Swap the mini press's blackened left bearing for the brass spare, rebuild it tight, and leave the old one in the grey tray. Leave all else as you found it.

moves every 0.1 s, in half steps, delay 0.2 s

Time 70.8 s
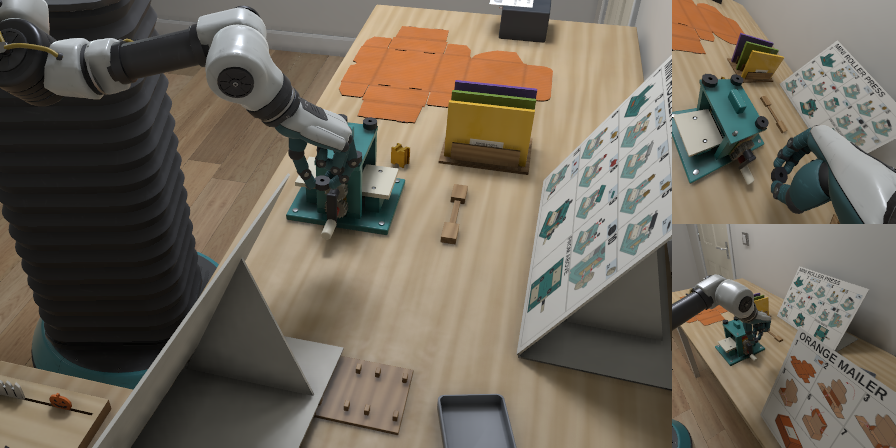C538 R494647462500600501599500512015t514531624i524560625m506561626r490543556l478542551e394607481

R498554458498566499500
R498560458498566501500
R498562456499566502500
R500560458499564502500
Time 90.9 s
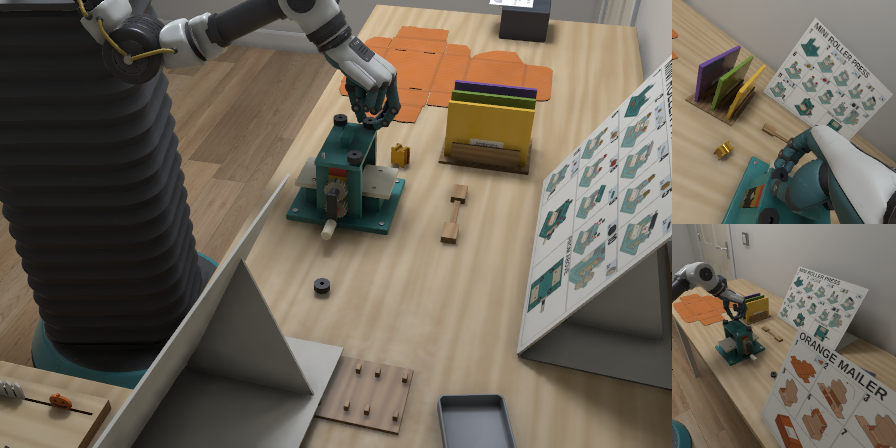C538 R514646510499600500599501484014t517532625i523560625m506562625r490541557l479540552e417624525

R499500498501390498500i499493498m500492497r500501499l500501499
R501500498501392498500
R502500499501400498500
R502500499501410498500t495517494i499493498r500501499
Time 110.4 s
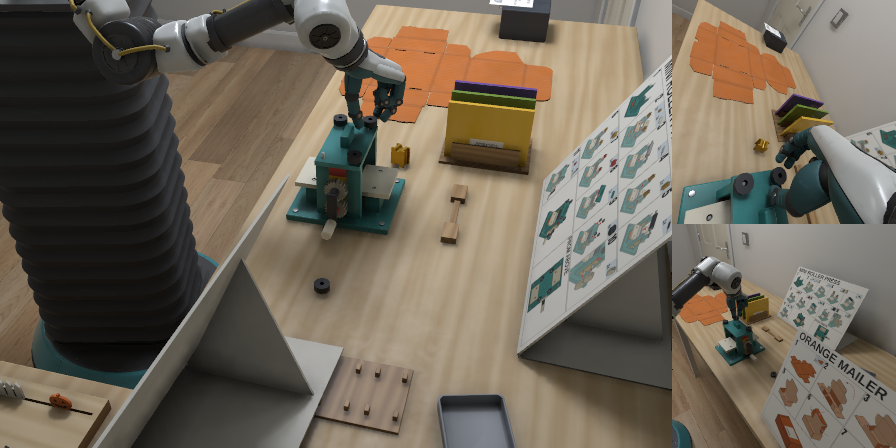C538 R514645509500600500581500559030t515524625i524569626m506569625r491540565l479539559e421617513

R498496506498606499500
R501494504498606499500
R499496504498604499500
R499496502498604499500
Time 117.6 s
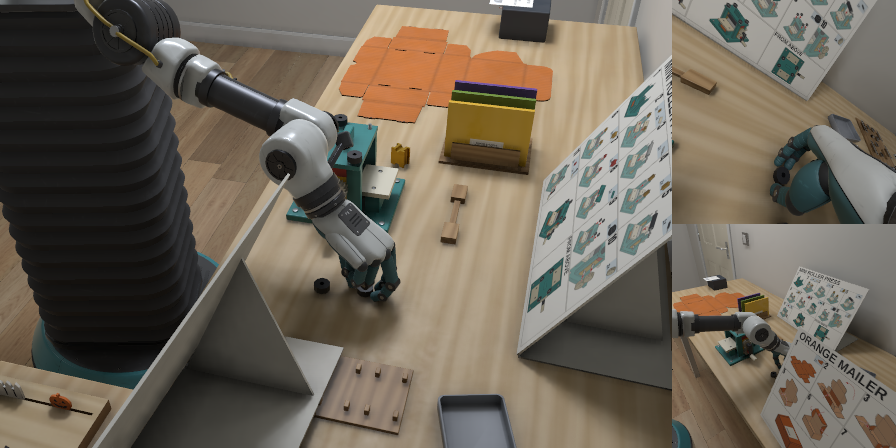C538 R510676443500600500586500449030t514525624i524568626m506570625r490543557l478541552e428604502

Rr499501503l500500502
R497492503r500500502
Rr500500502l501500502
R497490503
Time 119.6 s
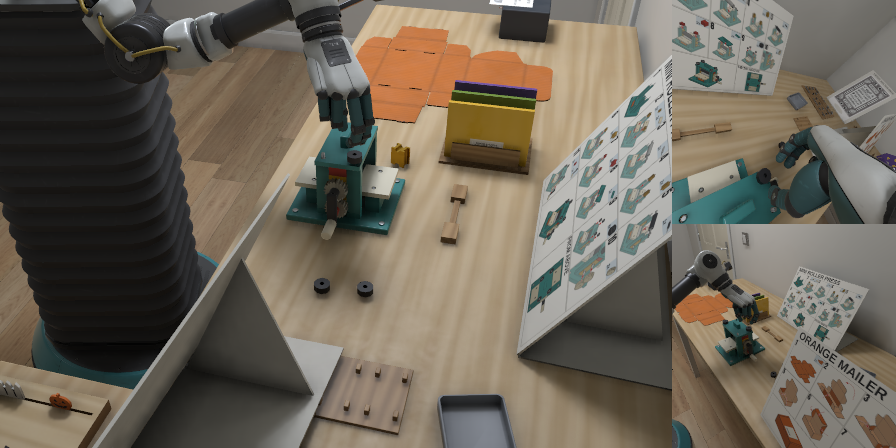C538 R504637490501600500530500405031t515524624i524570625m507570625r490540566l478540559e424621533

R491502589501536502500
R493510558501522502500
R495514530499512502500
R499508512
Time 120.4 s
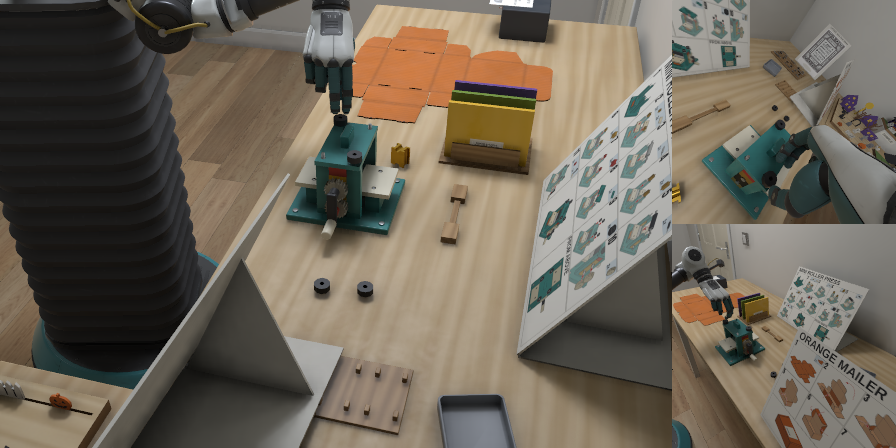C538 R502639513500600500497500400031t515524624i524570625m507570625r490540566l478540559e428618550

R497508503501524498500
R498518501500528500500
R498526501502524501500t500505500i500496500m500495500
R498526501502514501500
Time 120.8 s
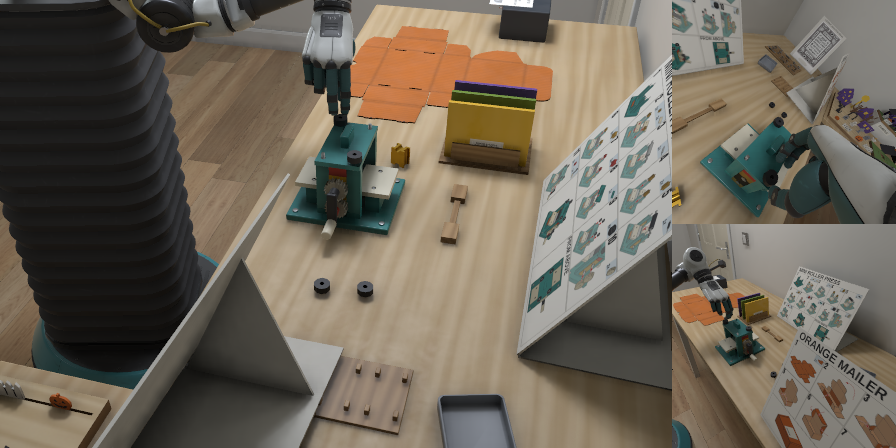C538 R502641513501600500486500401031t515524624i524570625m507570625r490540566l478540559e430617550

R498518501t500505500i500496500m500495500
R498508501t500505500i500496500m500495500
R498500501498492499500t500504500i500496500m500495500
R499496502500454500500t500499500i500496500m500494500
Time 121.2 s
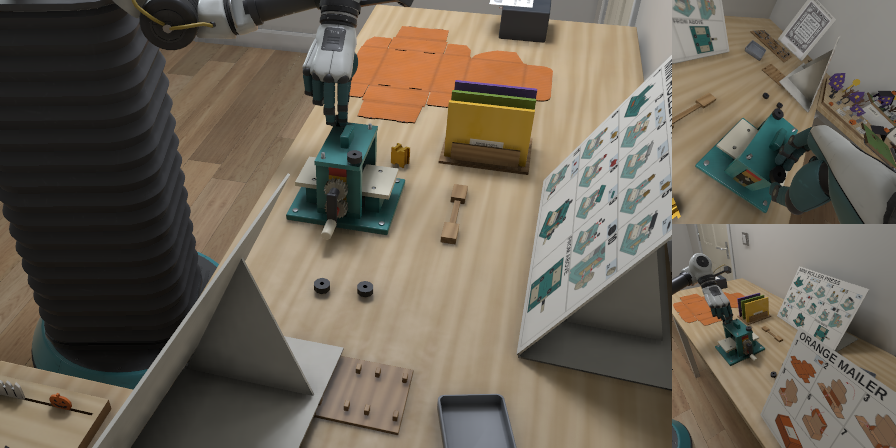C538 R501647513500600501477501403021t515529624i524565625m507565625r490540566l478540559e430617549

R499498502501412498500i500495500m500500499
R498498501501392498500t500508498i499497499m500496498r500500499
R497498503500388500500t501517495i499496498m499494497r500500497l501500498
R499496504500390500500t502521494i498492497m499491497
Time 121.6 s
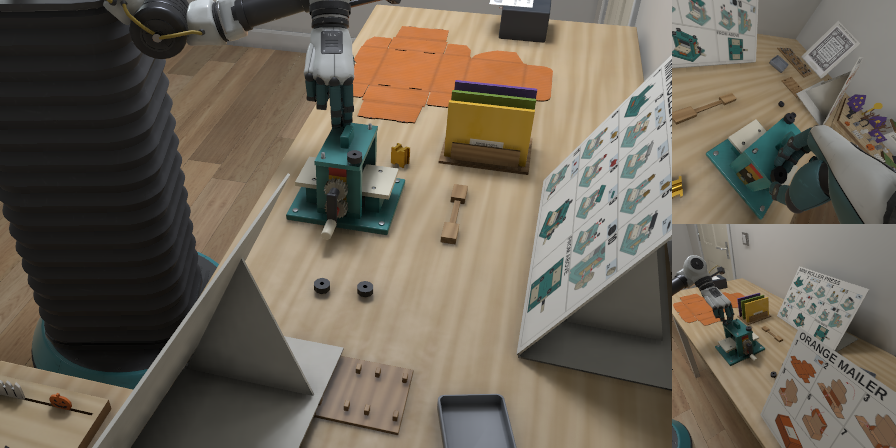C538 R501647513500600501521501402019t515528625i524562626m507562626r490540566l478540559e419625549

R503498505501388498500t500518494i498489496m500494497r500500497l501501497
R503498503501390498500t498516494m501492496r500500497
R501496502501392498500r500500497l500500498
R501496504502394501500i499491497r500500497l500500498
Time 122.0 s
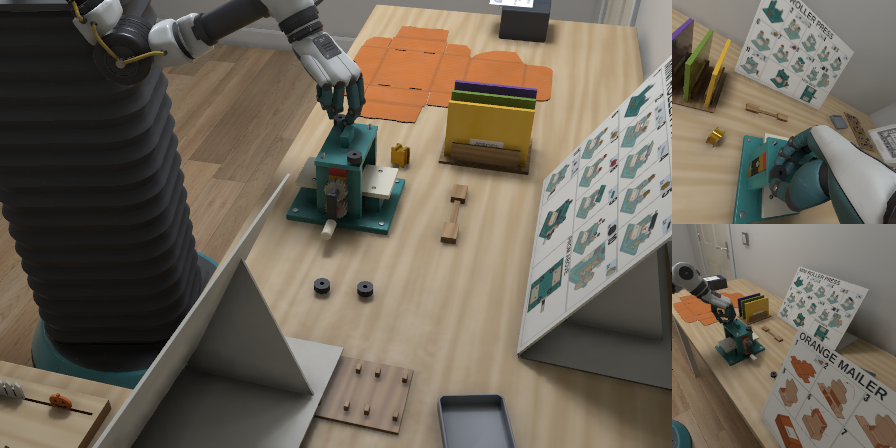C538 R501647513499600500586501450014t516532624i524563625m505560625r490540563l479540556e408631536

R501496504502394501500
R498496506502392501500i498492498r500501497l500501498
R498496506502390501500
R499496504502390501500
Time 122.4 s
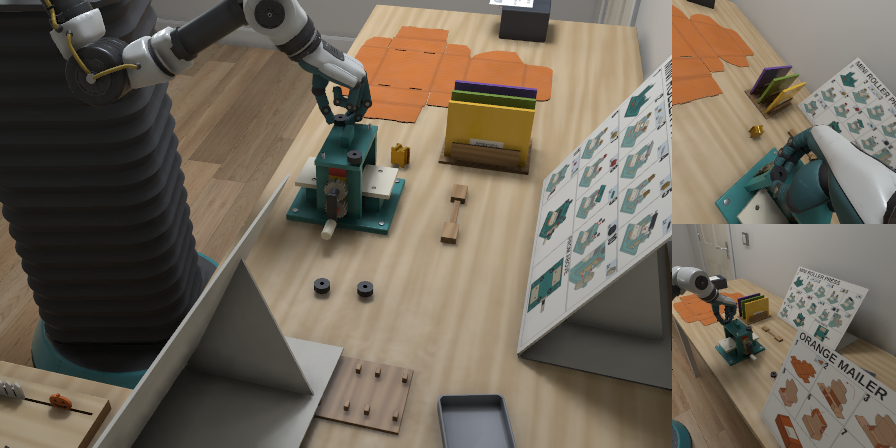C538 R501647513499600499596501527015t515531624i524561625m506560625r490540560l479540554e407626515

R499496504502390499500t502518495r499501498l500501498
R499496504502390499500
R499496504502392501500t502516495i499493498m499493497r500501499
R496492505502420501500t500507498i499497499m500497499l500499500
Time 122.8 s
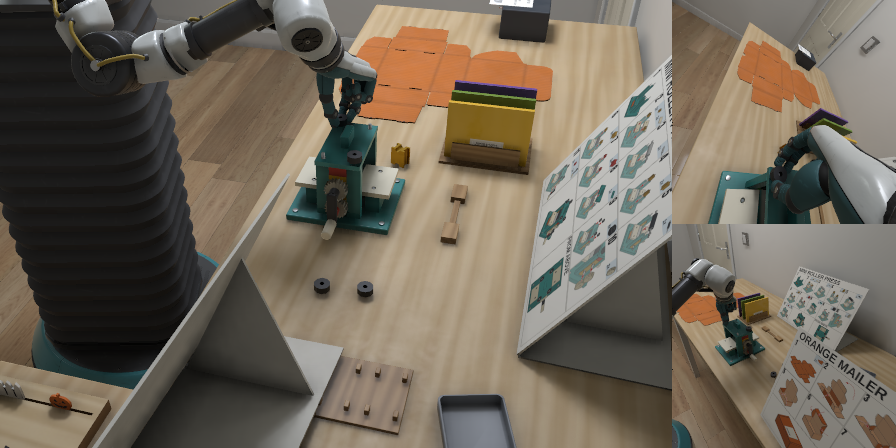C538 R502647513500600499546501589015t515531624i524562625m506560625r490542557l478542552e421615509

R496490505502462501500t499499500i500501500m500501500r500499501l500499501
R497490503500520500500t499498500i500503500m501503500r500499501
R497492503498572499500t499496500i500505500m500505500
R496494501498602499500t500495499i500506500m500508500r500500502l501499502
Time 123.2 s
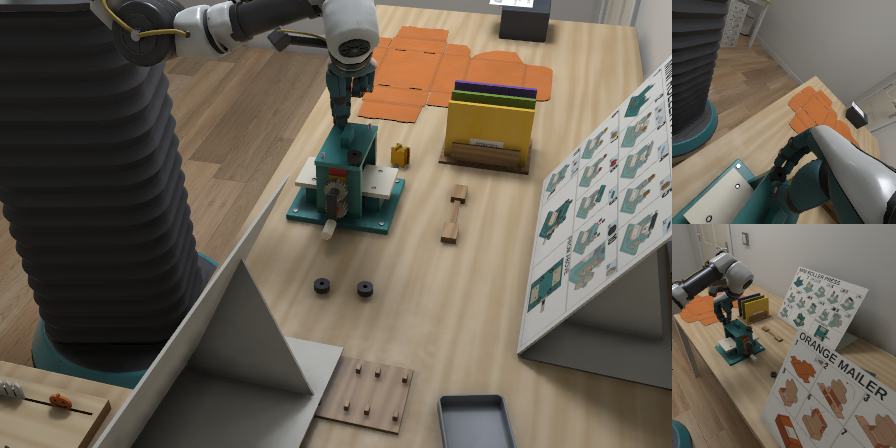C538 R502646513499600500503500600018t515529625i524563625m506561625r490541557l478541552e429609512

R496496501500610500500l501499504
R499498502500614500500t501498500r500499506l500499503
R501500504499614498500r500499504
R501498504499610498500l500500502
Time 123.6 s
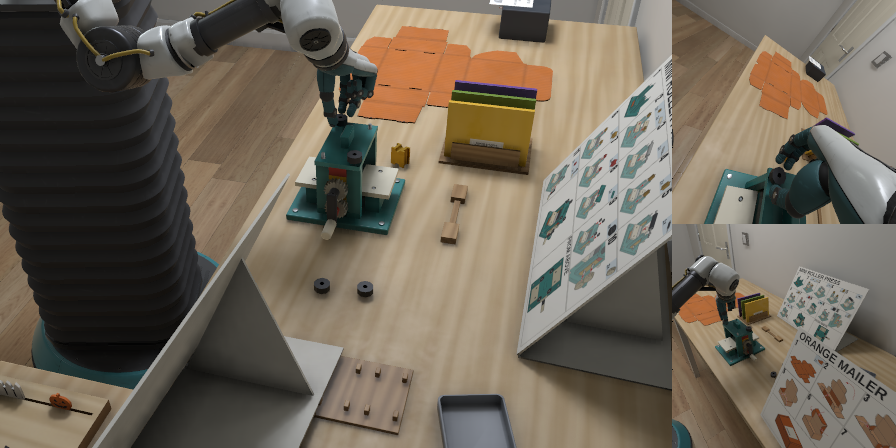C538 R501645513499600500561501579029t514524624i524568625m506568625r490541559l478540554e415619508

R499496502498608499500r500500502
R499496502498606499500r500500502
R498498501498608499500r500500502l500500502
R498500501498610501500r500500502
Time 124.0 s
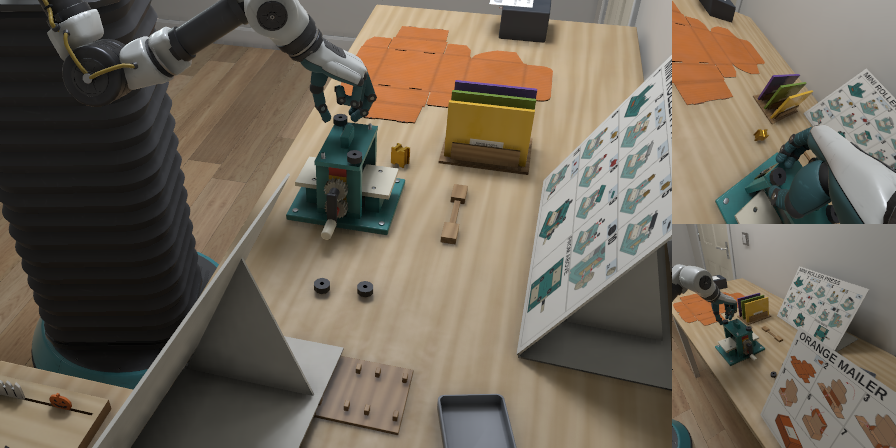C538 R502645513499600501600501499030t515524624i524569625m506569625r490540564l478540557e406630526

R499498502497610503500
R499496504497612503500t500505500i500495500m500496500l501499501
R499496504498612501500
R498498501498612501500t500505500i500495500m499496501
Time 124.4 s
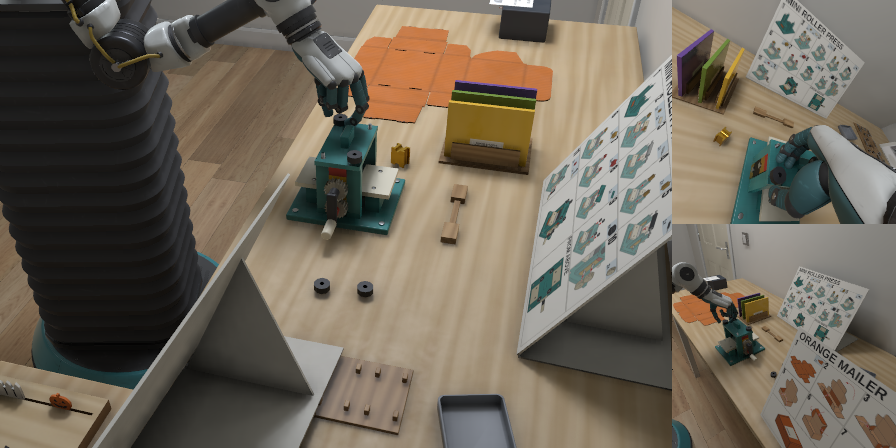C538 R502646513500600502567502426030t515524624i524569625m507569625r490540566l478540559e414628545

R496500499498612501500t500504500i500495500m499502501
R498498499498592501500t500504500i500495500
R497500503499552502500t500504500i500495500
R497502503499498502500t501505498i499498499m500496499
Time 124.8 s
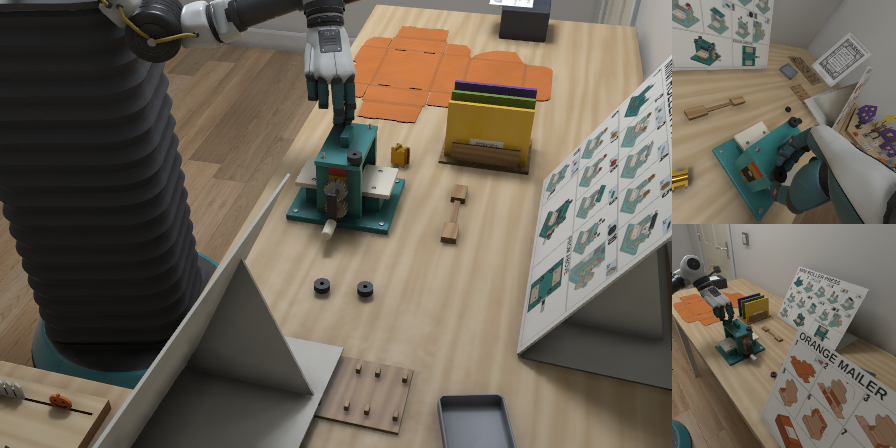C538 R502646513501600501492501400019t515530624i524563626m506566626r490540566l479539559e428618550

R497502503500440500500t502512496i499495498m500492498r500500497l500500498
R495500503500402500500t503518494i498492497m500490497l501500497
R496498501500386500500t502516495r500500497
R498498501500386500500t500516495i498491497m500492497r500500497l501501497
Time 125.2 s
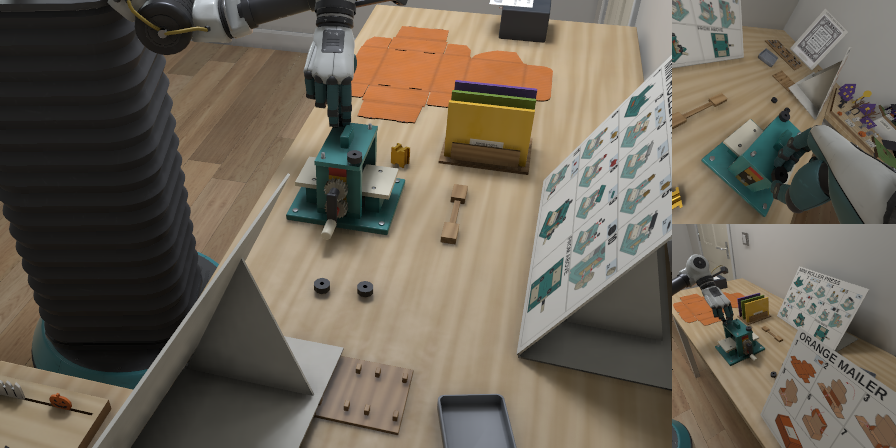C538 R502647513500600501497501400016t515532624i524561625m506564625r490540565l479539559e425620550

R499498502500388500500r500500497
R501500502500386500500t496515495i498489496m501495497r500500497l500500498
R501498502501388498500r500500497l500500498
R499498502501390498500
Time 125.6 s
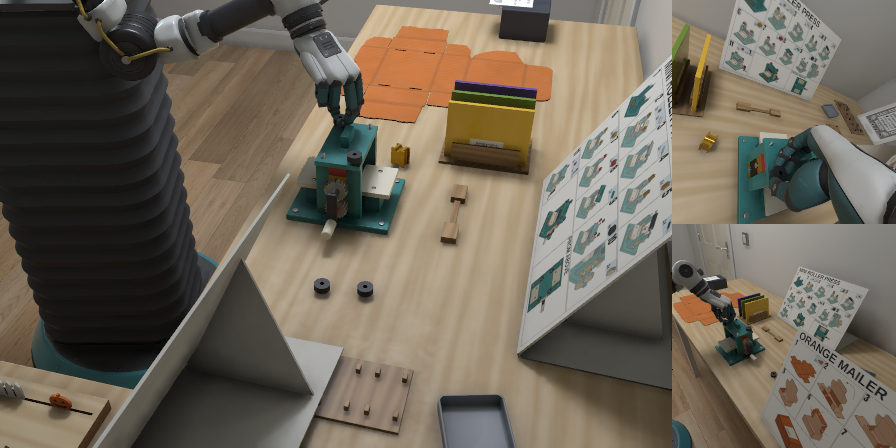C538 R501646513499600501578501438014t518533624i524562625m506562625r490540561l479540555e410630539

R499498502501390498500i499492497r500501498l500501498
R499498502501390498500
R499498502502388499500
R501498502502386501500t498517495r499501499l500501499
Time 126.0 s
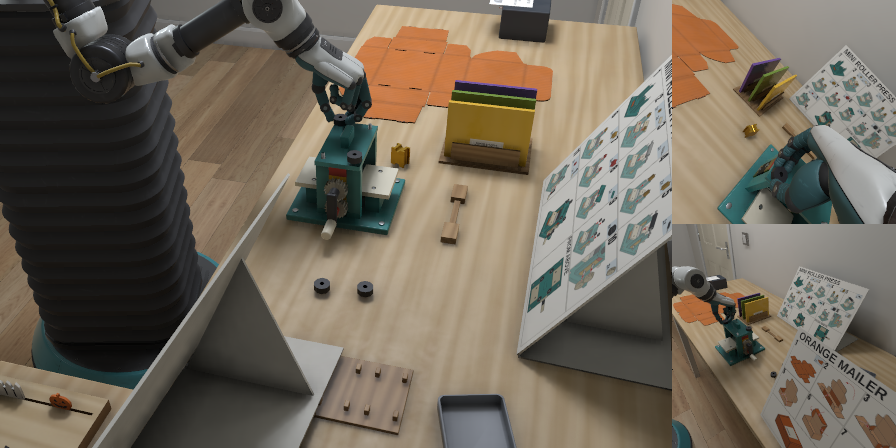C538 R501647513499600500599501514015t517532624i524561625m506562625r491540558l479540553e406627518

R501498502502388499500
R501498504502388499500
R501498504502388499500t499517494i498493498r500501499l500501499
R501496504502398499500t499512496i499495498m500495498
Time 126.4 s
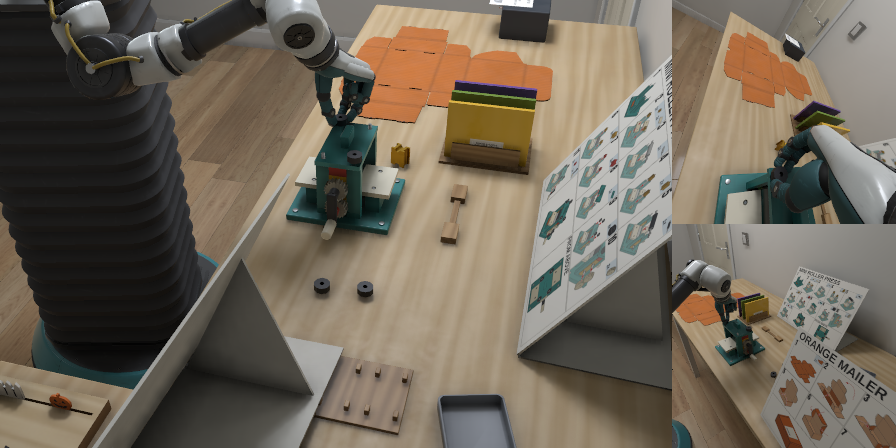C538 R501647513499600499557502582015t516532624i524561625m506563625r490541557l478541552e419617509

R501494504502434499500t500503499i500498500m500498500l500499500
R500490506501472498500t500499500i500501500m500501500r500499501l500499501
Rt500497500i500503500m500504500
R499492504501496498500t499495500i500506500m500506500
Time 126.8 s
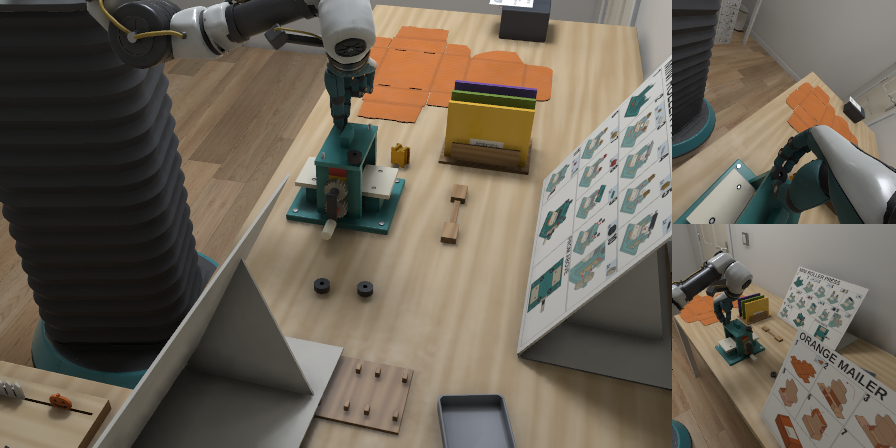C538 R501646513499600499502501600016t516531624i524561625m506563625r490542556l478541551e431608513

Rt499495500i500507500r500500502l501499504
Rt499496500r500501505
R498498501500510500500r500500505l500499502
R498498501500550500500l500500502
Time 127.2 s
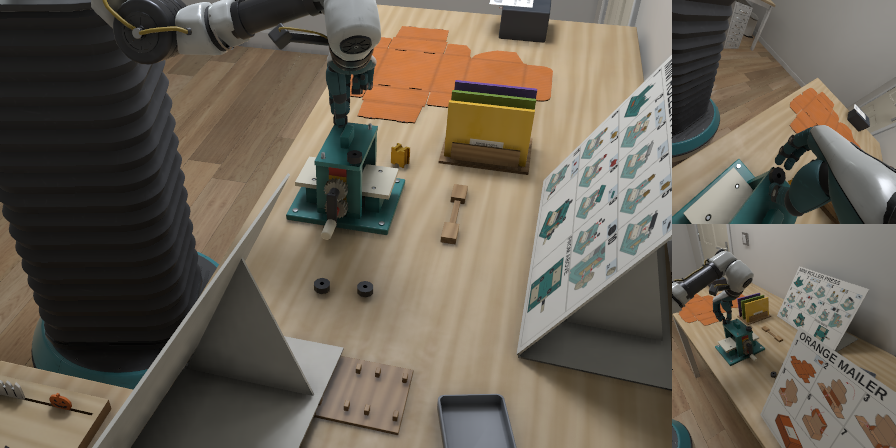C538 R502646513499600500499500600028t516525624i524568625m506569625r490541559l478540554e432608513

R498498501498588499500r500500502
R496496501498604499500r500500502
R495496503501608498500r500500502l500500502
R499496504501612498500r500500502
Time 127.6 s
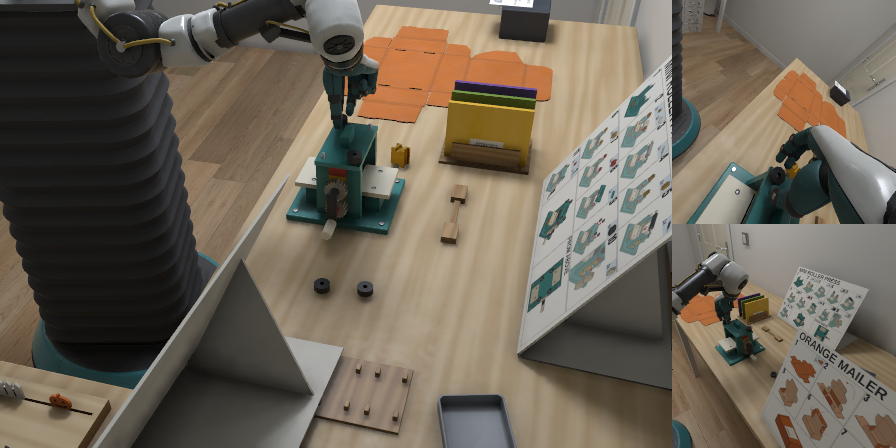C538 R502646513499600499534501594030t515524624i524569625m506569625r490541563l478540556e423614510

R501496504501612498500
R501498504499610498500r500499501l501500501
R499498504498608499500
R497498503498608501500
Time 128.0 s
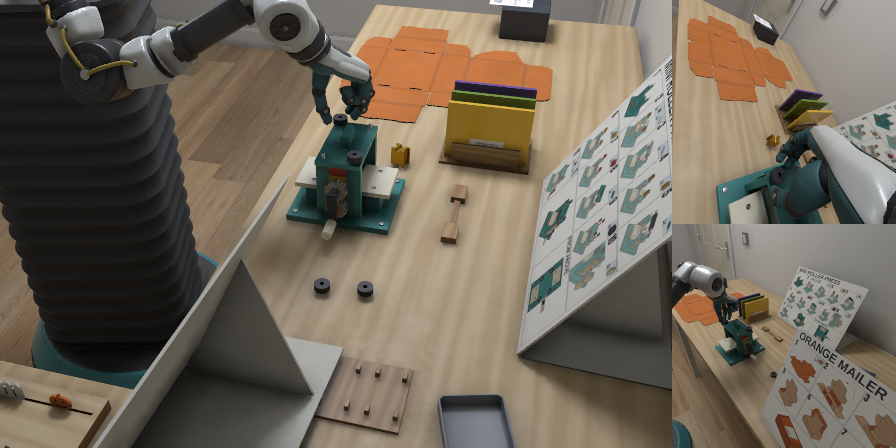C538 R502646513499600501595500530030t515524624i524569625m506569625r490541565l478540558e406628518

R498498501498606501500l500499501
R499498502498608501500
R499498502498610501500t500503500i500498500m500497500
R499498504498612501500t500505500i500496500m500495500
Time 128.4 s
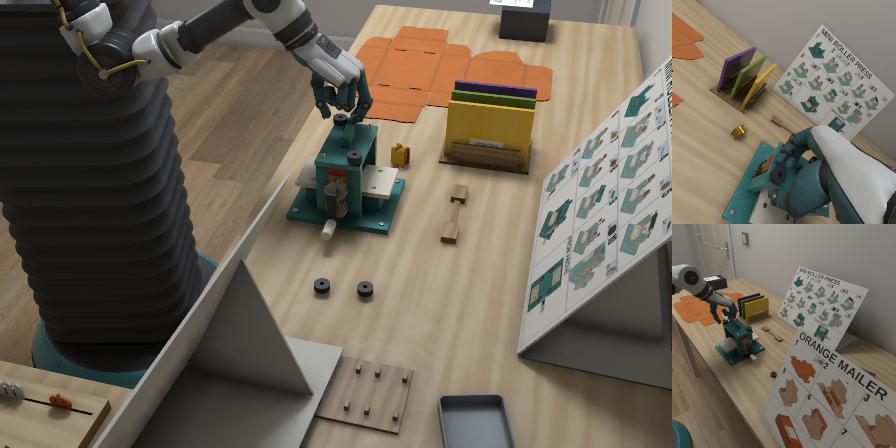C538 R501646513500600502588501452030t515524624i524569625m506569625r490540566l479539559e410630539

R499496504497612503500
R496498501499614504500t500504500i500496500m500502500
R496500501499610502500t500504500i500496500m500502500
R498498501498578501500t500504500
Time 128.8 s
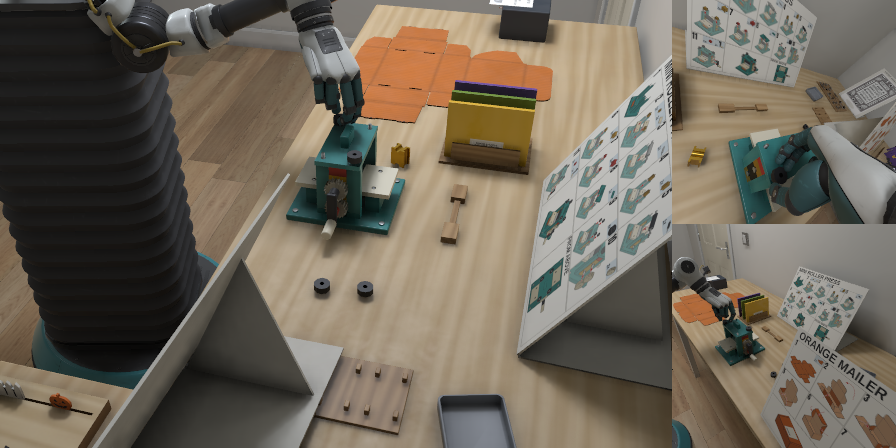C538 R502645513501600501534501406022t515528624i524566625m506564625r490540566l479539559e419625549

R499500502t500499500i500496500
R497500503500474500500t500503499i499500500m500499500
R497500503502422501500t501510497i499497499m500496499r500501498l500501498
R497498503500394500500t502517495i499495498m499493498r500500497l501500497
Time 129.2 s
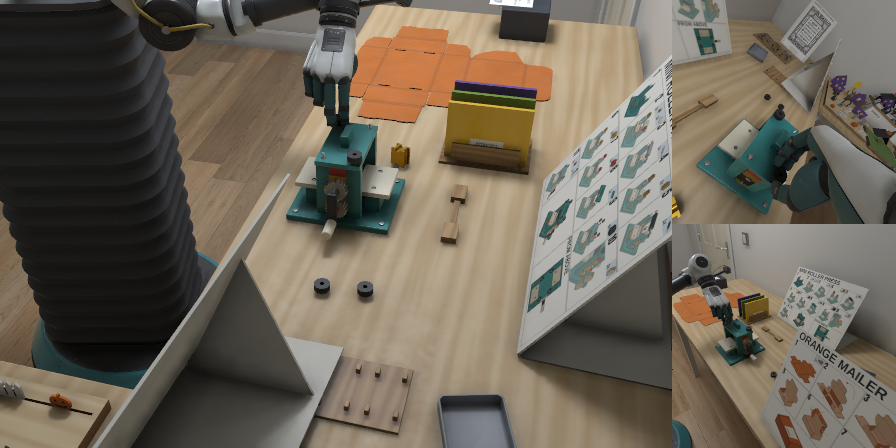C538 R502646513500600500479500402020t515530625i524563625m506566625r490540566l479539559e429617549

R498496501500388500500t501517494i499492497m499492497r500500497l501501497
R498496499501386498500t500516495r500500497l501501498
R502498501501386498500t497515495i498490497m501496498r500500497l501500498
R504498501501388498500t494514495m502498498r500500497l500500498
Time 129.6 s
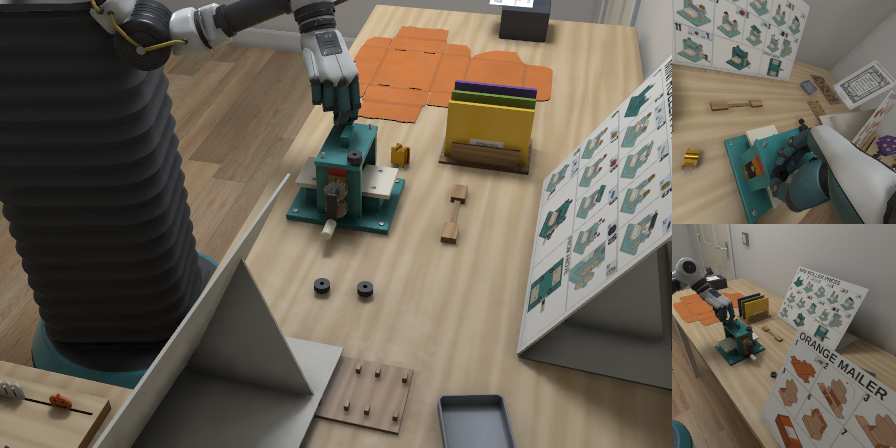C538 R501647513499600501545501411014t519533624i524563625m505562624r490540563l479539557e416627548

R502496501500392500500i498491497m501495498r500500497l500500498
R500496500502392501500
R500496500502390499500t499516495i499494498r500501497l500501498
R502496501502392499500
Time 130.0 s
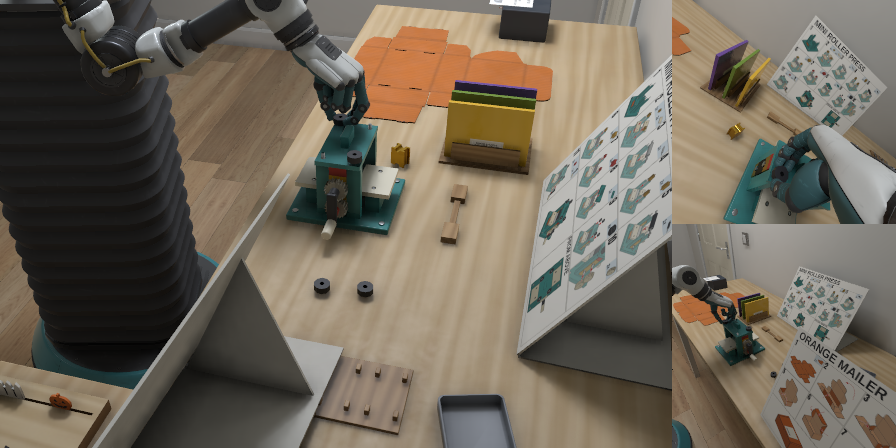C538 R501647513499600500598501483015t515532624i523561624m506563624r490540559l479540554e406630526

R502496501502388501500
R501496502502388501500r499501499l500501498
R501496502502386499500
R503496503502388499500
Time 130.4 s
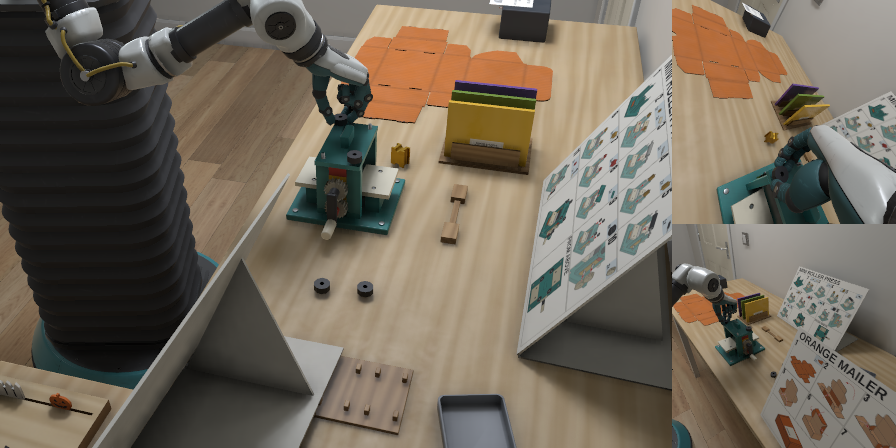C538 R501647513498600499580502559015t515532624i524561624m506564624r490541557l479541552e412621510

R503496503502390501500t499516495r500502499
R501494504504414501500t499508498i499497499m500497499r500501500
R501490504504452501500t499500500i500499500m500499500r500499500
R501488504500506500500t500498500i500502500m500502500
